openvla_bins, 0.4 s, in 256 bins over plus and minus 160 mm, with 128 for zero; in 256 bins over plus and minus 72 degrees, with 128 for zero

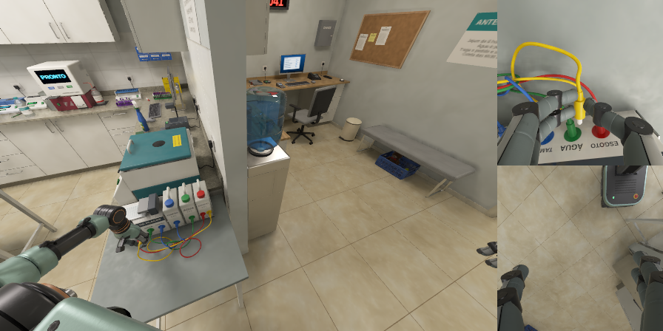R 560 194 318, 0 77 64, -97 -17 20, 126, tips 0 -75 146, 12 74 147, -12 74 147. L -489 351 743, 0 74 67, -99 10 -11, 6, tips 0 12 143, 12 -10 145, -12 -12 145. Base. Head 15 40. Camera 1655, 0 -77 -64

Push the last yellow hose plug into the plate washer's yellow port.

128 128 128 128 128 128 255 128 128 128 128 128 128 128 128 128 73 143 131 127 113 116 0 128 128 128 128 128 128 128 128 128 128 128 128 128 128
